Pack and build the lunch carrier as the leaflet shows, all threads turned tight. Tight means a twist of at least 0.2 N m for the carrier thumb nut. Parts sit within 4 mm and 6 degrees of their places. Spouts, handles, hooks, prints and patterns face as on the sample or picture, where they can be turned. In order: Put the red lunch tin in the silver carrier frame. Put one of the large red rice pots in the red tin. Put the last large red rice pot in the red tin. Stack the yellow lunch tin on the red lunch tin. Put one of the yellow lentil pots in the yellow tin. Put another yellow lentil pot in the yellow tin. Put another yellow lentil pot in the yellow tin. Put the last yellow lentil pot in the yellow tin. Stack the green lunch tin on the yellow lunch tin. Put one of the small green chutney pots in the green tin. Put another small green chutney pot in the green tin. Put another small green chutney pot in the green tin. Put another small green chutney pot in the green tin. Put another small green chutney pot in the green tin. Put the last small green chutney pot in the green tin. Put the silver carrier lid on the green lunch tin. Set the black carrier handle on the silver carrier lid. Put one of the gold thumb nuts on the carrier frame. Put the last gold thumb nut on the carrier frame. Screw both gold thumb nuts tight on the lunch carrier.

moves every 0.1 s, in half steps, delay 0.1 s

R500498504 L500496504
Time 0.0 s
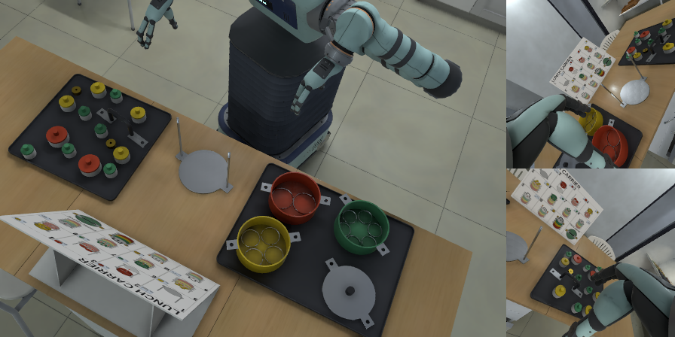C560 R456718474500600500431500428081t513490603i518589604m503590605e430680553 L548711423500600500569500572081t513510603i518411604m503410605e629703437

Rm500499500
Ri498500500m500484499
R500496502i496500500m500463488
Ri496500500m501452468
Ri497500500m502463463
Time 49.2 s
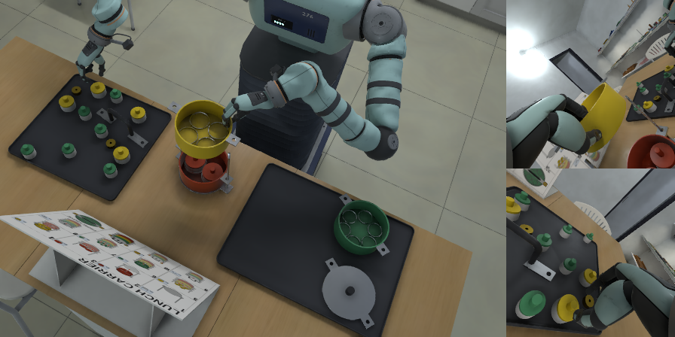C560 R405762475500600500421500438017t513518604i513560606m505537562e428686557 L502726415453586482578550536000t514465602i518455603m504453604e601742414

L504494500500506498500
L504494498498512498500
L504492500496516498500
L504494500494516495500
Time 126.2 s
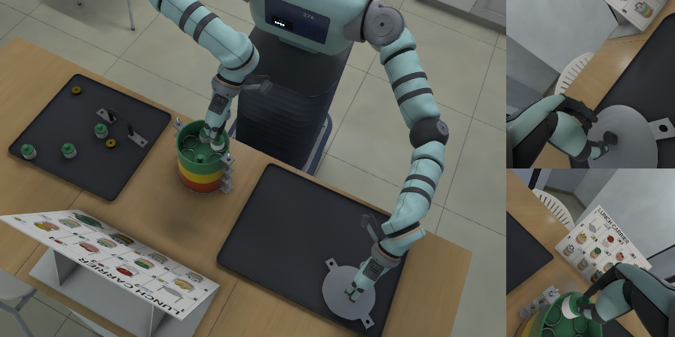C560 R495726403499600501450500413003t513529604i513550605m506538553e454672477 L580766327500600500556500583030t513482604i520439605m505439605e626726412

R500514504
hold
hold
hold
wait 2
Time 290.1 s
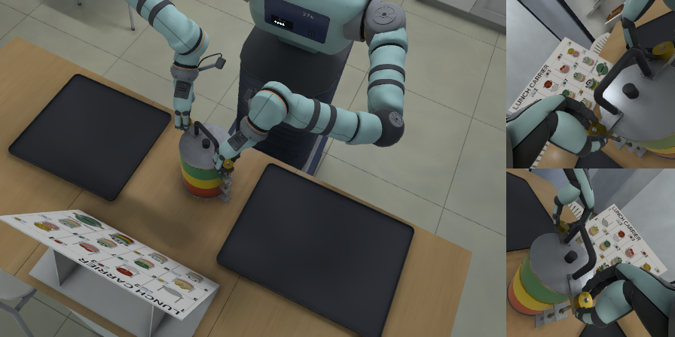C560 R475736421500600500475500403020t511523604i520555605m505555605e431681500 L503736391501600500586499551019t518474604i520441605m504443605e593714407

R502496502500530500500t501500500i499500500m500499500 L502496502500578502500t497501500i499500500m500501500
R500498502500516500500t500499500i500501500m500501500 L502496500498540500500t496502500i500497500m501500500
R500496502500496502500t500498500i500502500m500502500 L502496500498492500500t496503500i500496500m500499500
R502496502500478502500t500498500i500502500m500503500 L502498502500448500500
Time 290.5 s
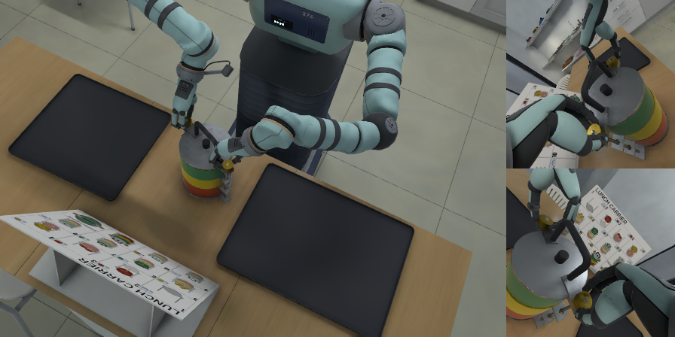C560 R475736421501600500455500411022t511521604i520557605m506556605e434680496 L502736391500600500600500498021t518475604i519442605m504442605e591719408

R502496502500466500500 L504498502500414500500i500499500
R500498502500460500500 L502496504500398500500i500502500
R500498502498458500500t501500500m500501500 L500496504500394500500m500501499
R500496502498462500500t502506500i500495500m500495500 L500496502500402500500t497498501i500504500m501500500e461464504
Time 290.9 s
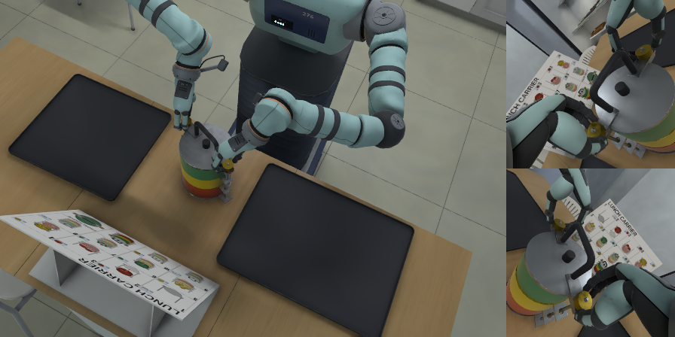C560 R475736421500600500476500403026t511520604i520559605m506558605e431681499 L503736391500600500586500552024t516476604i520440605m504440605e593714407

R500496502500470500500 L502496502498422500500i500499500
R502498502500484498500i500497500m500495500 L502496502498460502500t497500500i500499500
R504498502500504498500t501504499i499497499m500499499 L504496500500508502500t500497499i500502500m500503499
R504498502500522500500t501510497i499494498m500497498 L504498502502552500500t500491497i500506499m500506498
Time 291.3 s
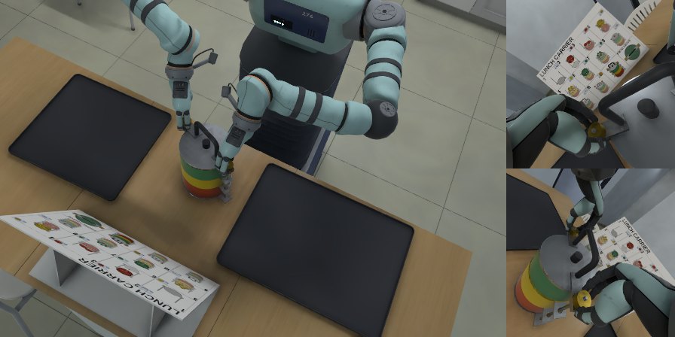C560 R475736421500600500498500400021t513523605i520557606m506555606e429683503 L502736391500600499546501589024t513476605i520440605m505440605e587707408

R504498500500534502500t501516495i499491497m499494497 L504498502502586498500t500493498i500505499m500504499
R504496500500540500500t501513496i499492498m499494498 L504498500500604500500t500493498i499505499m500504499
R504496502500542500500t503514496 L504496500500608502500t499493498m500504499
R502496502500540500500t503507498i499496499m500497499 L504496500500598502500t499496499i500502500m500503499
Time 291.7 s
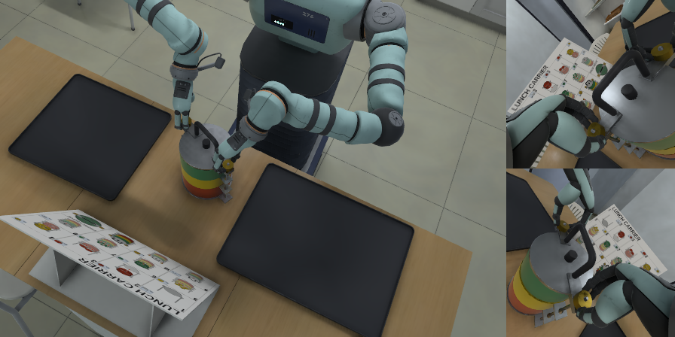C560 R475736421500600500476500403019t510524604i521556605m505555605e431682500 L502736391501600500587499550020t515474604i520442605m505441605e593714407

R502496500500532500500t501500500i500499500m501500500 L502496500500578502500t498500500i500499500m500501500
R502496500500520502500t501498500i500501500m501502500 L502496500500552500500t497502500i501498500m500499500
Rt501498500i500502500m500503500
R502496502500502500500t501498500i500502500m500503500 L502498502500506500500t498501500
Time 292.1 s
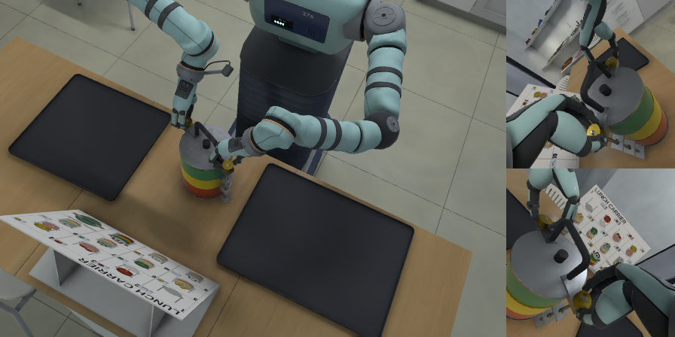C560 R475736421500600500454500411021t510522604i521557605m505555605e434680495 L503736391500600500600500494021t516475604i520442605m505440605e591718408

R502496502
hold
Rt501499500m500501500 L500498500
R504498502i499500500 L498496498
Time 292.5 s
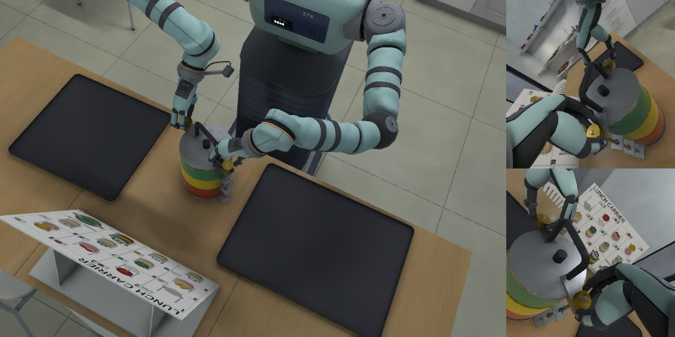C560 R475736421500600500453500412025t511521604i521559605m505558605e434680495 L503736391500600500600500491023t515476604i521441605m505439605e591718408

R506498503500496500500t502499500 L498496498500488500500
R504498502500488500500 L500498498500468500500t499499500i500501500m500502500
R502498502500478500500 L502498500500442500500e514498498
R500498502500468500500 L502496504500416500500
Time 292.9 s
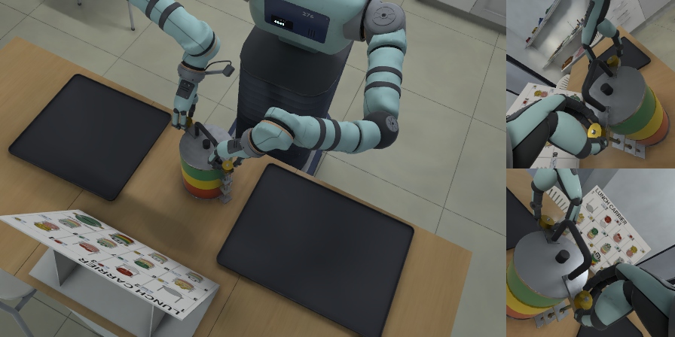C560 R476736421500600500457500410026t512520604i520559605m505559605e433680496 L502736390500600500600500502024t515477604i521441605m505440605e591717408

R500496502500462500500 L500496504500400500500
R500496502500462500500 L500496504500396500500t500498499
R500498502500466500500t500504500i500495500m500496500 L500496502500404502500t499497500i499501500m501502500
R500498502500472500500i500499500 L500496502500424502500t499493498i499504499m500504498
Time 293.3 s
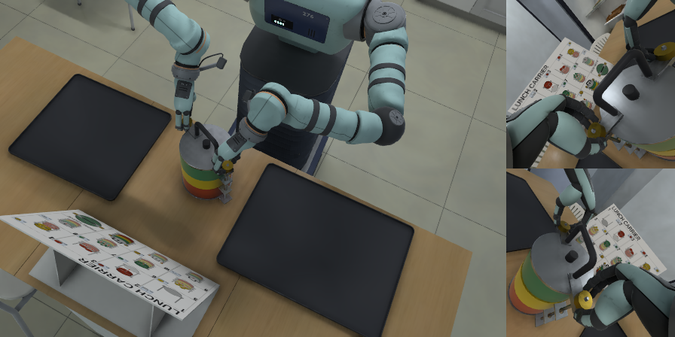C560 R476736421500600500482500402027t512520604i520559605m505559605e430682500 L502736391501600500575499567023t514476604i521441605m505441605e592711407

R502496502500482500500m500496501 L502496502500462500500t501487497i499506499m500507498
R504496502498492500500t500501500m500501500 L502496502500510500500m500506498
Rt500504499i500494499m500498499 L504496502500552500500t504490497i499505499m500504499
R504496502500500500500t501510497i499491498m500495497 L504496502500586500500e530548497
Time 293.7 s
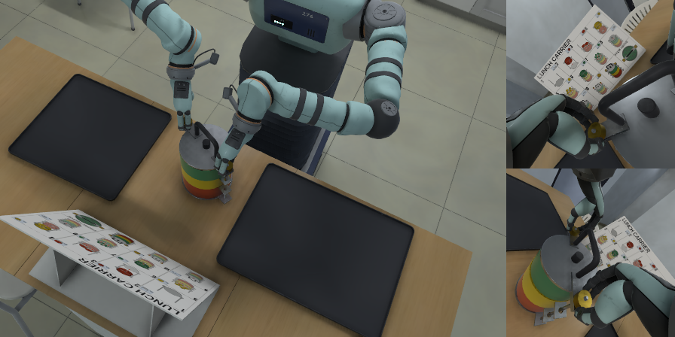C560 R475736421500600500496500400023t513522604i520559606m505556606e429683502 L502736391500600500553500585020t512475604i520442605m505442605e588707408

Ri499492498 L502496502500604500500t501492498
Rt501511497m500495498 L502496500500608500500
R502496502t500506499i500497500m500497500 L502496500500598502500t498496499i500503499m500502499
Rt500501500i500499500m500500501 L502496500500578502500t498500500i500499500m500501500
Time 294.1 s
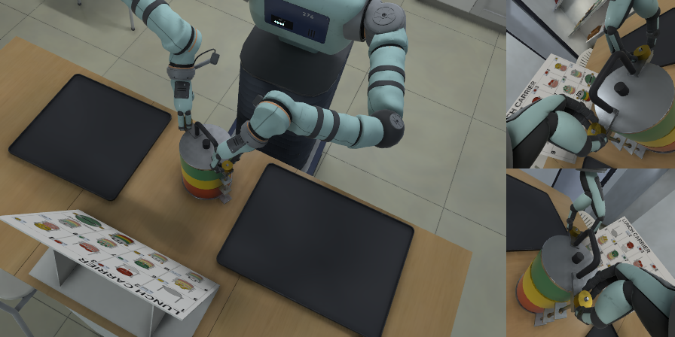C560 R476736422500600500496500400020t513523604i520557605m505555604e429683503 L502736390501600500596499529019t518474604i520443605m505442605e593715408

Rt500499500i500501500m500501500 L504496500500542500500t497502500i500497500m500499500
Rt500498500i500501500m500502500 L504498500500492500500
L502498500500446500500t498501500m500499500
Ri500501500m500501500 L502498502500414498500e515486496
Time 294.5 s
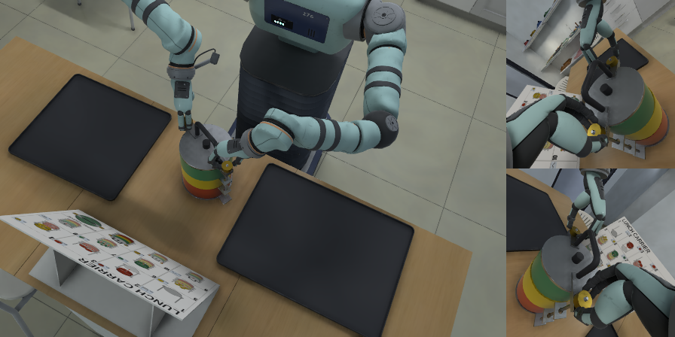C560 R476736421500600500496500400023t513521604i520558606m505556605e429683502 L502736390500600500600500499022t517476604i520441605m505441605e591717408

L502496504500398500500t499500500i500501501
L502496504500392500500
Rt500504500i499494499m500495500 L502496502500402500500t496498500i500499500m501500500
L500496502498422502500t497496499i500502499m501503499
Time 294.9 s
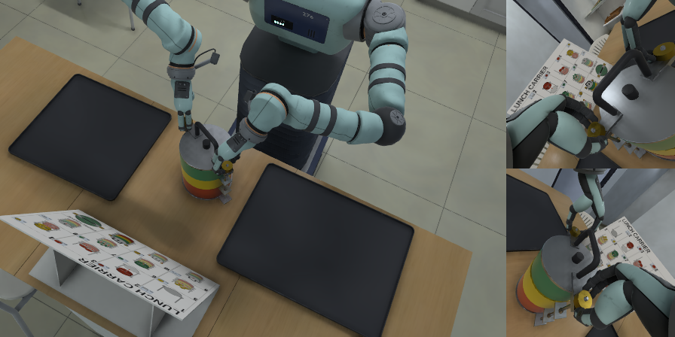C560 R476736421500600500496500400025t513521604i521559606m505557605e429683502 L502736390501600500575499566024t516476604i520440606m505440605e592711407

Ri500498500 L502496502498458502500t499490497i499505498m500506498
Rt500504499i499497499m500499499 L502496502500508500500t501486495i499508498m500508497
Rt501510498i499495499m500497498 L504496502502554500500t502486496
Rt501511497i499494498m500496498 L504496502502586500500m500507498
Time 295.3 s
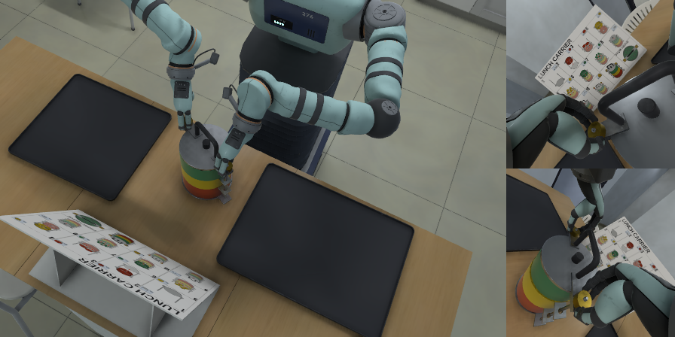C560 R476736421500600500496500400022t513522604i520557606m505555606e429683502 L502736391500600499553500585021t513475604i520441605m505441605e588706408

L504496502500604500500
Rt501513497i499493499m500495499 L502496502500608500500
Rt500507498i500497499m500497499 L500496502500600502500t497494498i500504499m500503499e481534506
Rt500501500i500499500m500499500 L502496502500580502500t497500500i500499500m500501500
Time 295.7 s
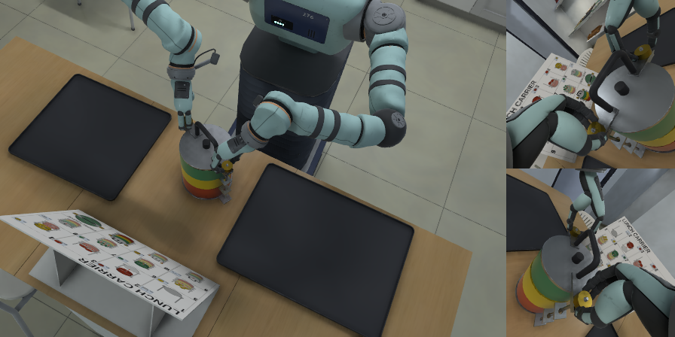C560 R476736421500600500496500400020t513523604i520556605m506555605e429683503 L502736390501600500596499529018t519472603i520442605m505442605e594714407

Rt500498500i500501500m500501500 L504496500500552500500t497502500i500497500m500499499
Rt500498500i499501500m500502500 L502496498500524500500m500499500
Rt500498500i499502500 L502498500i500499500
Li500502500
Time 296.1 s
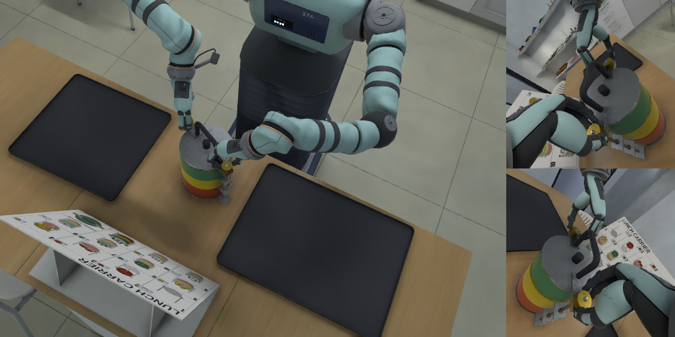C560 R476736421500600500496500400023t513521604i520558606m506556605e429683502 L502736390500600500599500488021t519474604i520441604m505440604e590717408

Ri500501500 Lm500501500
Rm500502500 L502496502500490500500t499500500
R502498504 L500496500500468500500t498500500
R504498504500502500500 L500496500498442500500m501502499
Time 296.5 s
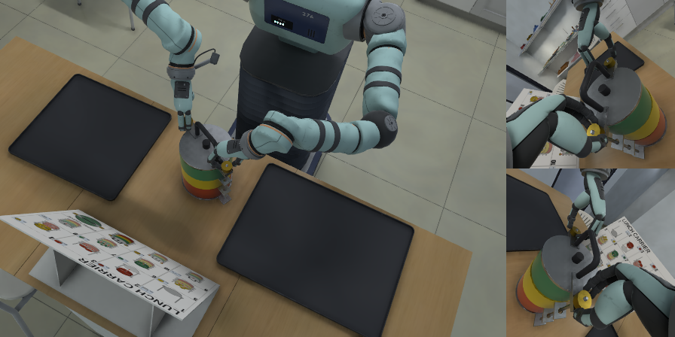C560 R476736422500600500496500400026t513520604i520559606m506558605e429683502 L502736390500600500600500494021t517475604i520442604m505440605e590717408

L500496502498416498500t499499500
R504496502500502500500 L500496500500400500500
R502496502500502500500 L500496502500394502500t500497499e482468500
R502496502500502500500t500505500i500494500m500495500 L502496502500402502500t497497499m500501500
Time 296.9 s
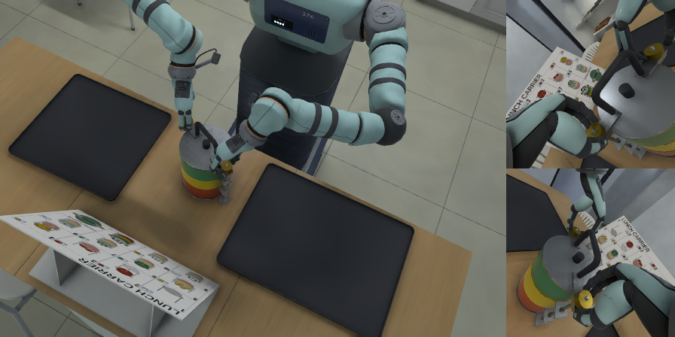C560 R476736422500600500495500400027t513520604i520560606m506559605e429683502 L502736390501600500583499556022t516476604i520442605m506441604e593712407

R500496502500502500500 L500496502500424502500t498492498i499504500m500503500
R502496502500502500500i500499500m500495500 L502496502500458500500t500486496i499507499m499506499
R502498502t500502499i500497499m500498499 L502496502500502500500t502488497i499506499m499504499
Rt500508498i499494498m499496498 L502496502500538500500t503488497i499507499m499505499
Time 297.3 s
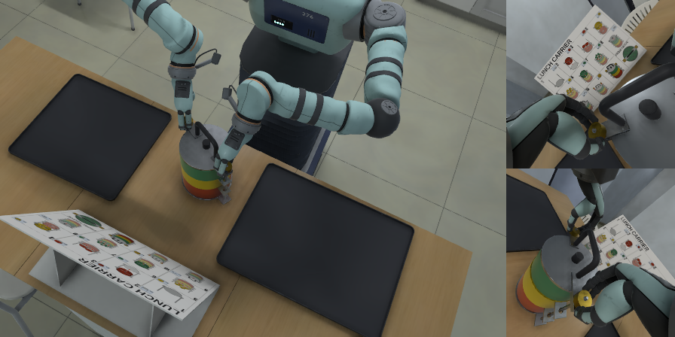C560 R476736422500600500494500400022t513523605i520558606m506556606e429683502 L501736390500600500551500586021t512475604i520442605m505441605e587705408

Rt500511497i499492498m499495498 L504496502500564500500t503487496i499507498
L504498502502578500500t503486496i499508498m500506498
Rt501511497m500495498 L502498500502582500500t501487496
L502496502500582500500t498488496
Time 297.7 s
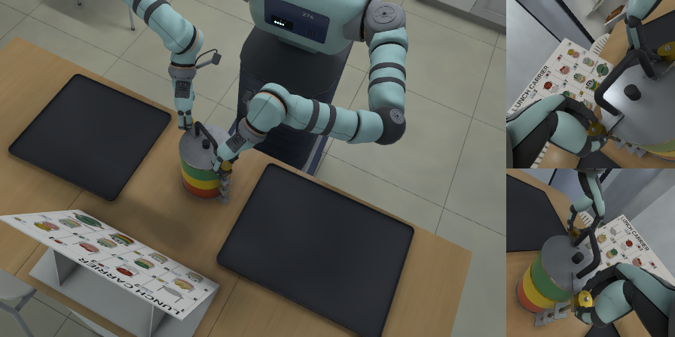C560 R476736422500600500494500400020t513523604i520556605m505555605e429683502 L502736390501600500585499552019t518473604i520441605m504443604e593711407

L502496504500582502500i499509498m501504499
Rt501506498i499496499m500498499 L502496502500574502500t497494498i500504499m501503499
R502496502t499500500i500499500m500499500 L502496500500560500500t499500500i500499500m500501500
Rt499499500i500501500m500501500 L504496498498532500500t499502501i500496501m499500500
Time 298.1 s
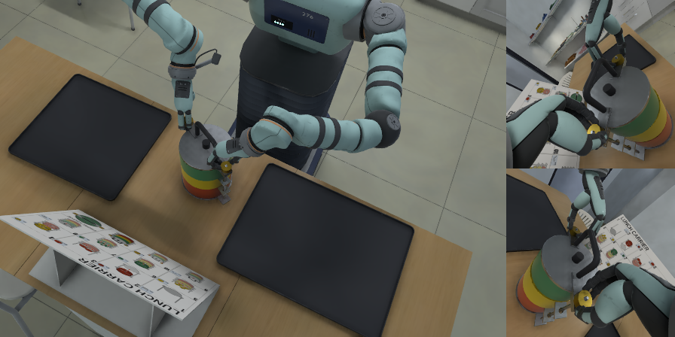C560 R476736422500600500494500400020t513523604i520557606m505555605e429683502 L501736390500600500600500497016t520472603i520445605m505442605e591716408

Rt499498500i500501500m500501500 L504498500498494500500t498503501m499499500
Rt500498500i500502500m500502500 L504498500500460498500i500497500
L502498502500436498500t499501500i500500499
Rt500499500 L502496502498422500500i500501500
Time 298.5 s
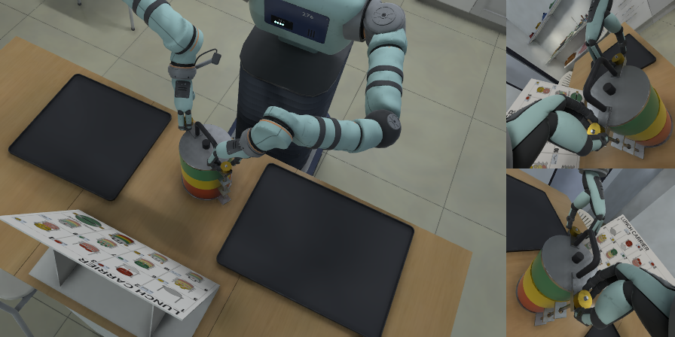C560 R476736422500600500494500400025t513521604i521559606m505557605e429683502 L502736390501600500600499510022t519475604i520440605m504440605e592715408

L502496504498418500500m500502499e502482498
Rm500501500 L502496504500418502500
L502496502500418502500
Rt500504500i499493499m500495500 L502496502500426500500t493501501m502499501
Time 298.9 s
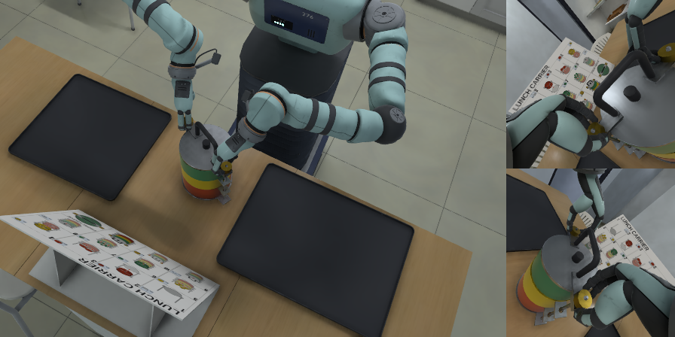C560 R476736422500600500494500400026t513520604i521560606m505558605e429683502 L502736390500600500576500566022t519475604i520440606m504440604e593710407

L502496502500442500500t494497499i500504499m502501500
Rt500504500i500498500 L502496502500470502500t496491497i500507498m501504499
Rt500501499i499498499m500499499 L504496502500506500500t499487496i499508498m500506498
Rt501507498i499495499m500497498 L504496502500540500500t500488496
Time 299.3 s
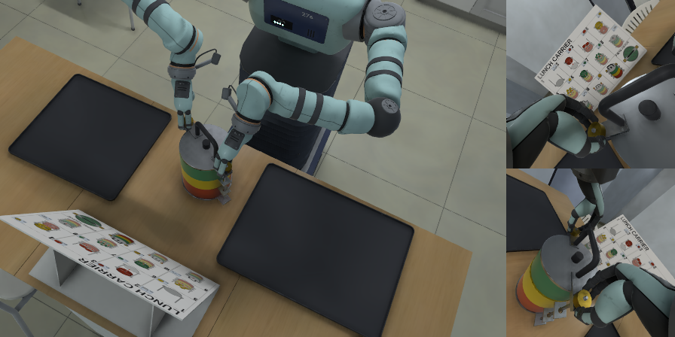C560 R476736422500600500494500400022t513522605i521558606m505555606e429683502 L501736390500600500550500586021t515474604i520442605m505441605e588705408

Rt501511497i499492498m500495497 L504496502500564500500t500487496i499508498m500506498
Rm500495498 L504496500500578500500t500487496i499509498
L504496500502582500500
L502496502502584502500t497488496
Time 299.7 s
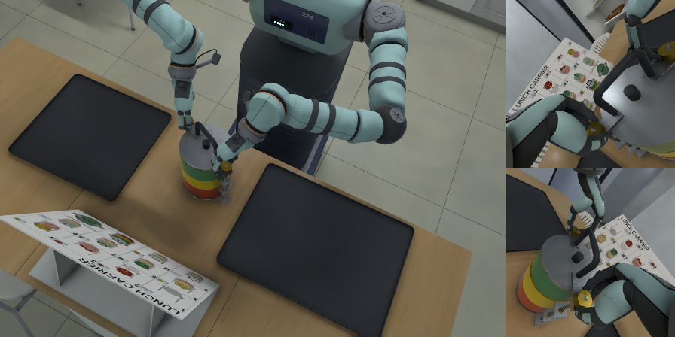C560 R476736422500600500494500400020t513523604i521557605m505555605e429683502 L502736390501600500585499552019t518473604i520442605m505441604e593710407

L502496500500584502500
Rt500505499i499496499m500497499 L504496500500574500500t497494498i499503499m500503499
Rt500501500i500499500m500499500 L504496498500558500500t499501500i500498500m500501500
Rt500499500i500501500m500501500 L504496498500538500500t499503501i500496501m500499500
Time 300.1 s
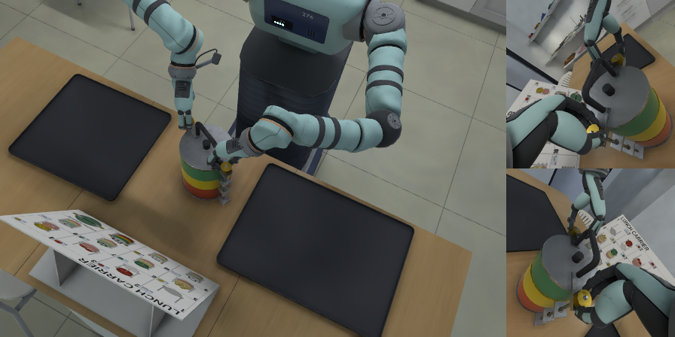C560 R476736422500600500494500400020t513523604i521558606m505555605e429683502 L502736390500600500600500497014t520470603i520446604m505441604e592715408

Rt500498500i500501500m500502500 L504496500500518500500t498504501i501496501m500498500
Ri500501500 L502496502
Rt500499500 Li500499500
hold
L500496500i500501500
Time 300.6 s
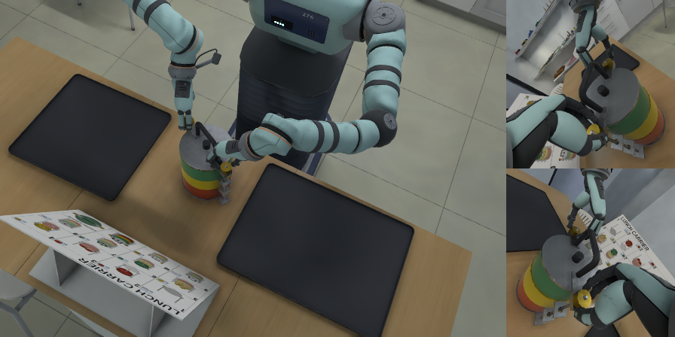C560 R476736422500600500494500400024t513521604i521560606m505557605e429683502 L502736390500600500599500485021t519474604i520441605m505439604e589715408

R506496503 L498496498
R508496503 L498498498500490500500m500501500
L498498500500468500500m500503500
R502496502500502500500 L500496500500442500500m500504500
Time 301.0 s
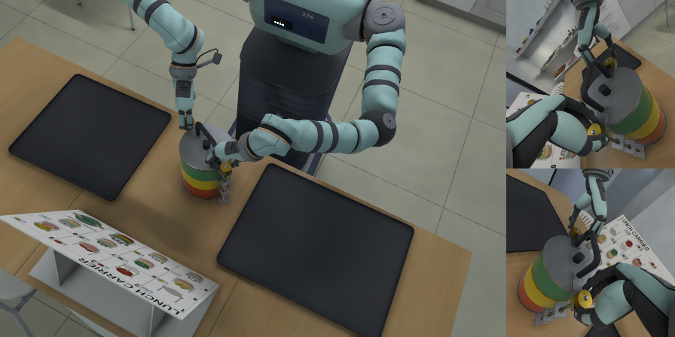C560 R477736422500600500493500400025t513521604i521560606m505557605e429683502 L501736389500600500599500488022t519475604i520442605m505439604e589715408

R502496502500504500500 L502496502500416500500t499498499m500503500e521486496
L502496504498400500500
R502498502500504502500 L502498504500396502500
Rt500504500i499493499 L502496502500404502500t495498500i499503500m501502500
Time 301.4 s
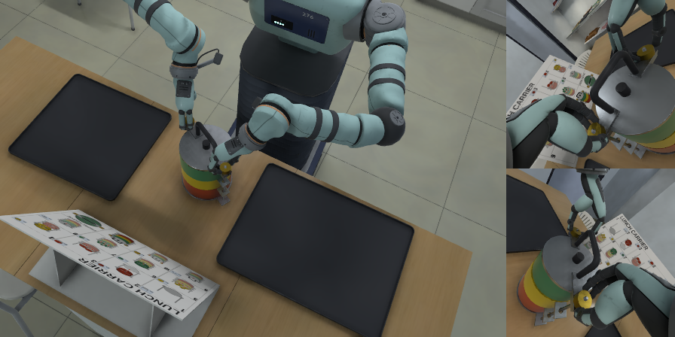C560 R477736422500600500492500400025t513521604i521560606m505557605e429683502 L501736389501600500589499545021t518475604i520442606m505441605e593711407

R502498502500502500500 L502496502500424502500t496492498i499507498m500505498
Ri499498499 L502496502500458502500t497489497i499508498m500507498
Ri499497500m500499500 L504496500500502500500t501489497
R504496500t501508498i498494499m500496499 L504496500500538500500t502487496
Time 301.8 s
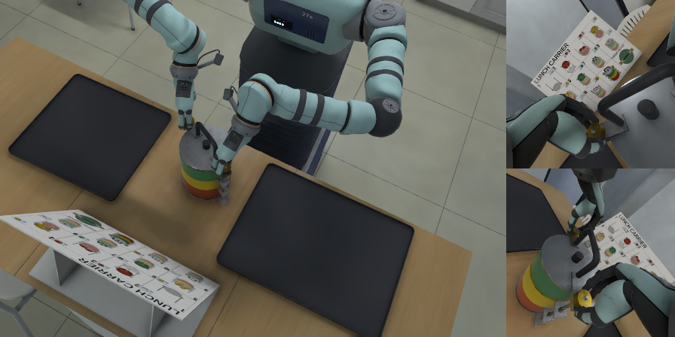C560 R476736422500600500490500401022t513523604i521558606m505557605e430683501 L501736390500600500553500585020t514475604i521443605m505441605e588704408

R504496500t501513496i498490498m500493498 L506496501500564500500t503486496i498507498m500507498
Rt501512496m500494498 L504496500502578500500i498508498
Rt501509497i499493498m500496498 L502496500502582500500t499487496
L502496502500584502500
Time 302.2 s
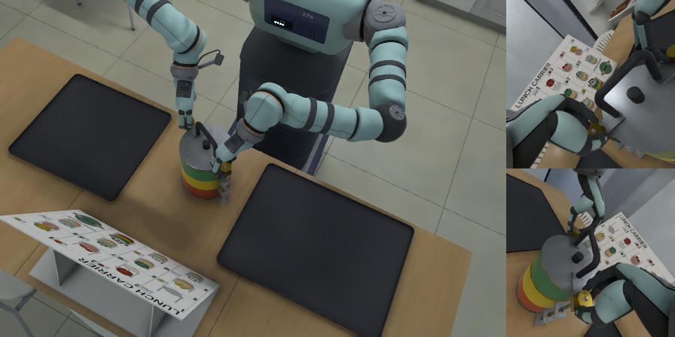C560 R477736422500600500490500401020t513524604i520557606m505555605e430683501 L501736389501600500583500556018t520473604i520443605m504443605e593709407

Rm500497499 L504496502500584502500t494488496
Rt500505499i500496499m500498500 L504496500500576500500t496494498i500504499m500503499
Rt500501500i500499500m500499500 L502496500500558500500t499501500i500499500m500501500
Rt500499500i499500500m500501500 L502496498502530502500t500503501i500497501m500499500
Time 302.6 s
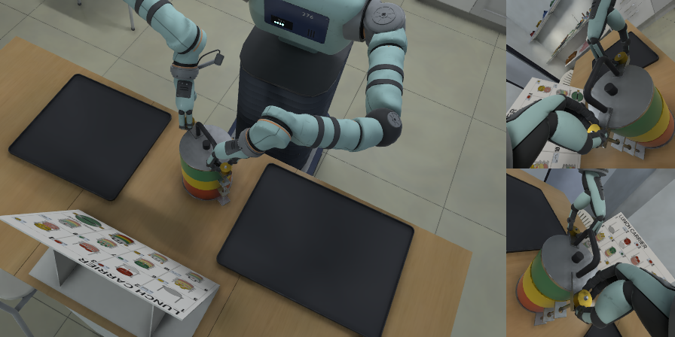C560 R477736422500600500490500401020t513524604i520558606m505556605e430683501 L501736390500600499600500498014t522470603i519446605m505443605e591714408

Rt500498500i499501500 L504496500502494500500t499504501i500496501m500498500
Rt500498500i499501500m500502500 L504496500500460500500i500496500m500498500
Ri500501500 L502496502500436500500t499502500e521496496
L502496502500422500500
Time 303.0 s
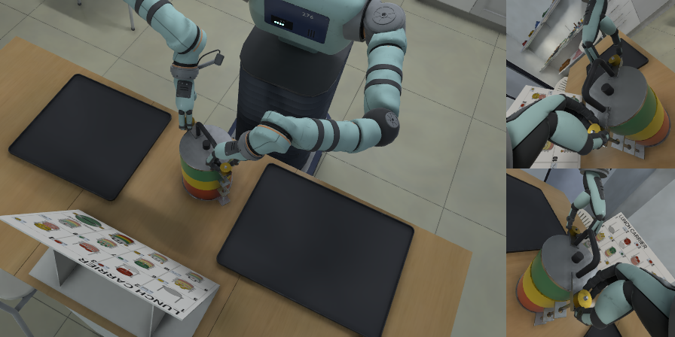C560 R477736422500600500490500401024t513522604i520560606m505557605e430683501 L501736389500600500600500499020t522474604i520442606m504441605e591714408

L502496504500418500500i500501500
L502496504500418500500i500501500
L502496502500418502500
Rt500504500i500493499m500495500 L502496502500426502500t491499501i500499500m501500500
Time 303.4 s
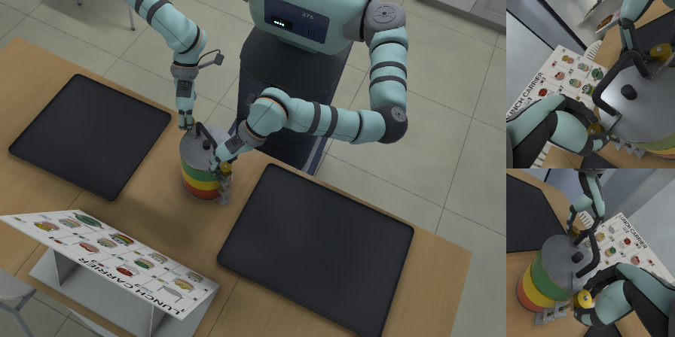C560 R477736422500600500490500401025t513521604i520560606m505558605e430683501 L501736389501600500583499556022t522475604i520441605m504440605e593708407

L502496502500442500500t491499500i500502500m501502500
Ri500498499 L502496502500470500500t493494498i500505499m501504499
Ri499497499m500499499 L502496502500506500500t499491498i500506499m500505499
Rt501508498i499494498m500497498 L504496502500540500500t501491498
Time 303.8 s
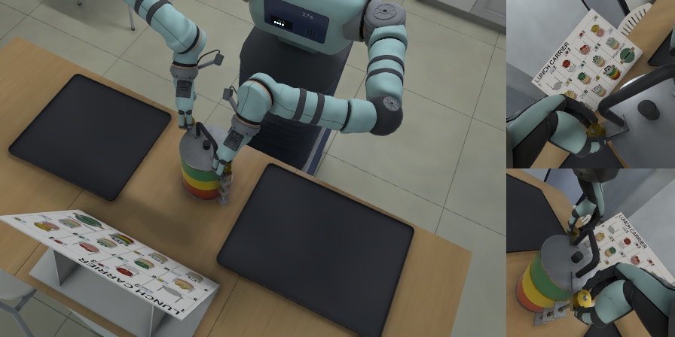C560 R476736422500600500490500401021t513523604i521558606m505555606e430683501 L501736389500600500553500585022t515475604i520441605m505440605e588703408

Rt501511497i499492498m500496498 L504496500500564500500t501490497i499505499m500506498
Rt501510497 L504496500500578500500t500490497i499506499
Rm500495499 L504498502500582502500t498489496i499507498m500507498
L502496500500582502500t497488496i499507498m500508498
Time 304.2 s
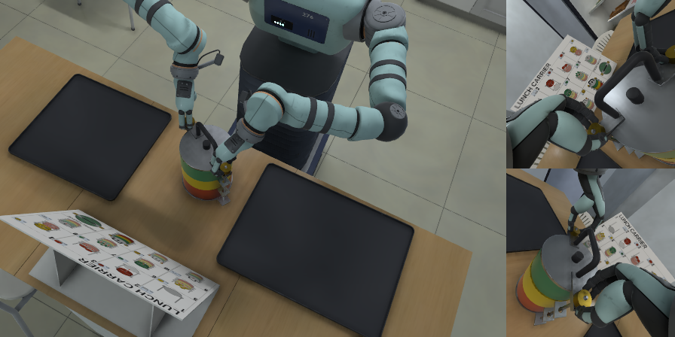C560 R477736422500600500490500401020t513524604i521558605m505555605e430683501 L501736389501600500583499555018t519473604i520443605m505441605e593708407

L504496498500582500500
Rt500505499i499496499m500498499 L504496500502576500500t497494499i500502500m500504499
Rt500501500i500499500m500500499 L502496500502558500500t498501500i500499500m500500499
Rt500499500i500501500m500501500 L502496500500538500500t498503501i500498501m500498500
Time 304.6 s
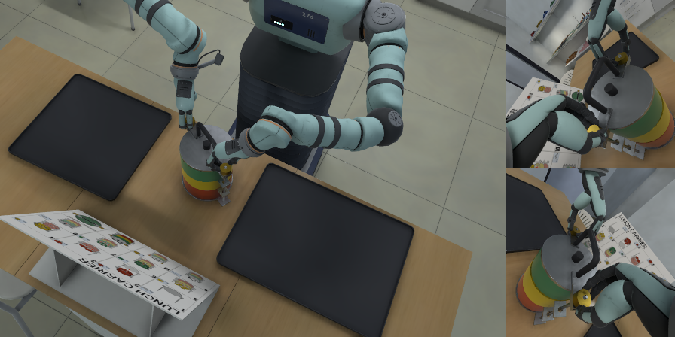C560 R477736422500600500490500401020t513524604i521558605m506555605e430683501 L501736389500600500600500498013t521470603i519446604m505442605e591713407

Rt500498500i500501500m500502500 L502496500500518500500t498504500i500497500m500497500
Ri500501500 Lt498503500i500497500
Li500499500
Lt498501500m500501500
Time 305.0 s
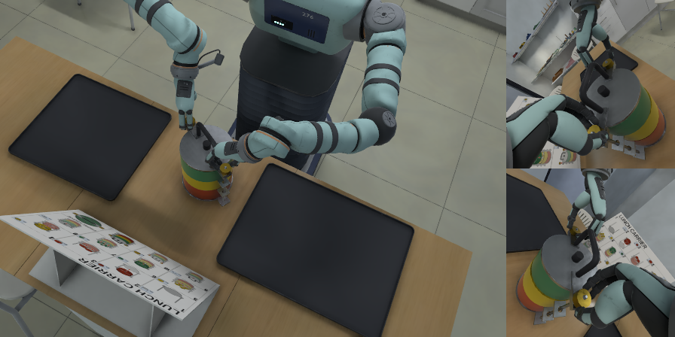C560 R477736422500600500490500401024t513522604i521560605m506557605e430683501 L501736389500600500598500481019t521473603i520443605m505440605e588714408

Lm500502500
R506496501 L500498498t498500500
R508496501 L500498496500490500500
R506498503500502500500m500501500 L502496498500468500500
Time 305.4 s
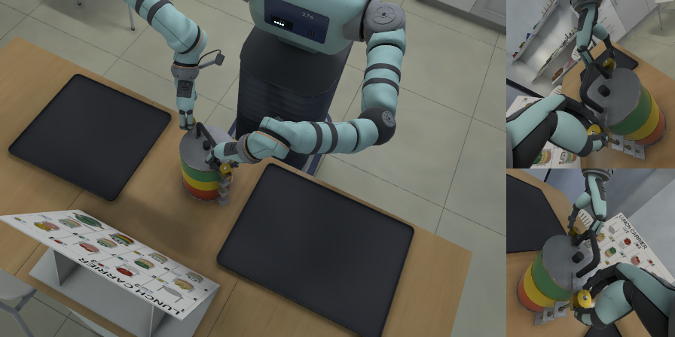C560 R477736422500600500490500401024t513522604i521560605m506557605e430683501 L501736389500600500598500482020t520475603i520443605m505441605e588714408

Ri500499500 L502498500500442500500
R502496502500502500500 L502498502500416500500t498499500e523490496
R502496500500502500500 L502496504498400500500m500501500
R502496502500504500500 L502496504498394500500
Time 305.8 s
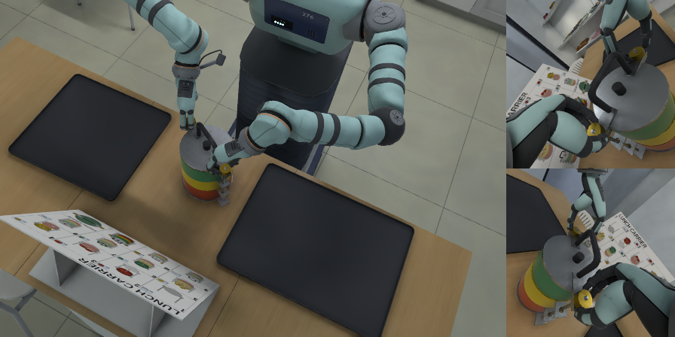C560 R477736422500600500488500401025t513522604i521560605m506558605e430683501 L501736388501600500595499532021t519475603i520442605m505440605e593712407

Rt500503500i499494500m500495500 L502496502500404502500t494499500i500502500m500502499
Ri499496500 L502496502500424502500t496493498i500505499m500506498
Rt500503501i499499500m499500500 L502496502500458502500t497487496i499508498m500508497
Rt500501500i499496499m500499499 L502496502500502502500t500489497i499506498m500506498
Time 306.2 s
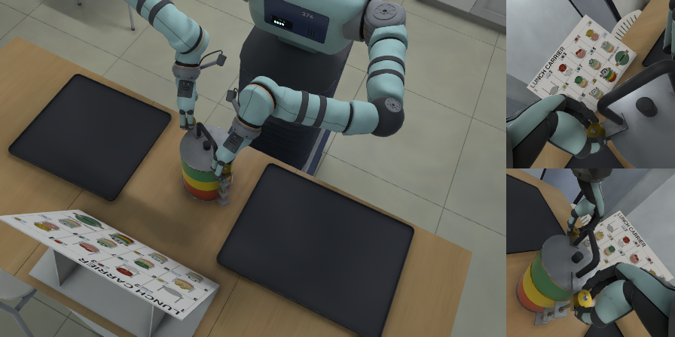C560 R477736422500600500487500401022t513523604i521558606m506556606e430682500 L501736389500600500557500582020t514475604i520443605m505441605e589703408

Rt501507498i499493498m500496498 L504496500500538500500t502488496m500506498
Rt501513495i498490497m500492497 L506496501502564500500t502487496i499505499
Rt501515495i498489497m500491497 L504496500502578500500i499507499m500507498
L502496502500584500500
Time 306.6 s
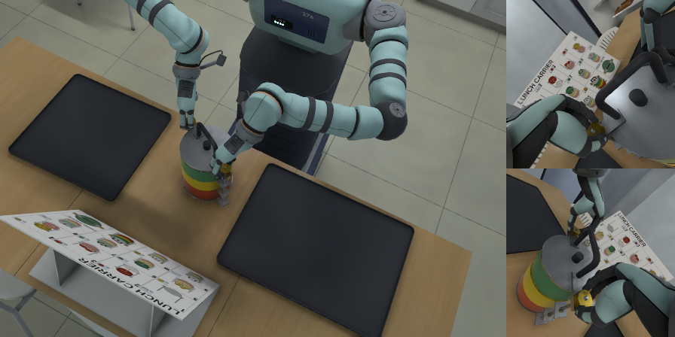C560 R478736422500600500487500401020t513524604i521557605m505556605e430682500 L501736389501600500580500559018t519473603i520443605m505442604e592706407

R502496502 L502496502500584500500
L502496500500582502500t495490497
Rt501508498i499495499m500496499 L502496500502574502500t496495499i499503499m500503499
Rt500501500i500499500m500499500 L504496498502560500500t499500500i500499500m500501500
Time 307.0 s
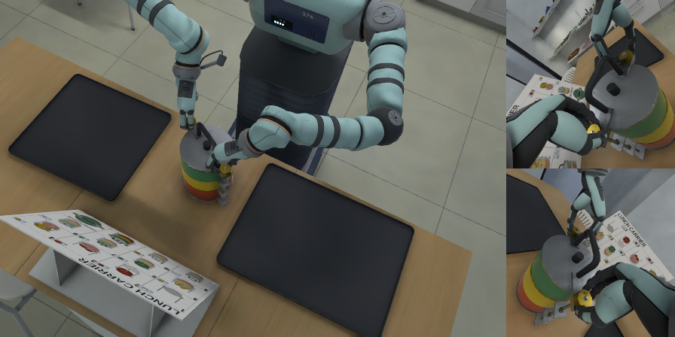C560 R478736422500600500487500401019t513524604i520557605m506555605e430682500 L501736389500600499600500502014t521471603i520446605m505443604e592712407

Rt500499500i500501500m500501500 L504496498500532500500t499502500i500497500m500499500
Rt500498500i500501500m500502500 L502496500500494500500t498504500i500497500m500498500
Ri500501500 L502496500500460500500t498503500i500498500
L502496502500434500500
